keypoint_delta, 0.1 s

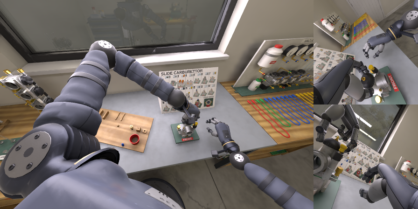R 317 559 331, -16 70 70, 5 -70 71, 23, tips 15 28 124, 24 66 125, 6 66 126, -10 40 66, -21 39 60. L 179 494 323, -1 100 0, -94 -1 -35, 44, tips 16 -16 124, 24 -75 125, 6 -75 125, -10 -41 56, -22 -41 51. Base. Head 32 48. Camera 632, 0 74 67, 100 0 0

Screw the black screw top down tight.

R500500500t499500500i500501500m499500500r500500500l500500500 L501500500510500475490500526t501503500i500497500m500498500r500500500l500500500 B500500500
